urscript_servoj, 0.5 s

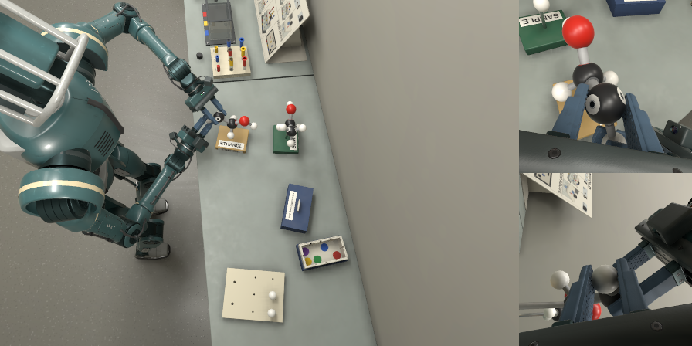R joints 9 5 -59 82 36 29 34, 409 146 142, 68 66 32, -53 14 84, 24. L joints 30 58 -52 126 -136 44 19, 443 132 169, 56 -53 -64, -69 -72 0, 37. Torso joints 467. Base. Camera 430 -539 1292, 11 36 -93, 99 -13 6
servoj([0.1490, 0.0880, -1.0340, 1.4320, 0.6317, 0.5092, 0.5993]) # right
rq_move(199) # right
servoj([0.5319, 1.0198, -0.9108, 2.2031, -2.3751, 0.7703, 0.3266]) # left
rq_move(168) # left
set_torso([0.467])
set_base([0.000, 0.000, 0.0000])

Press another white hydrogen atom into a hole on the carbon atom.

servoj([0.1668, 0.0911, -1.0231, 1.4415, 0.6376, 0.4922, 0.6057]) # right
rq_move(219) # right
servoj([0.5039, 1.0297, -0.9117, 2.2120, -2.3976, 0.7547, 0.3357]) # left
rq_move(255) # left
set_base([0.000, 0.000, -0.0002])
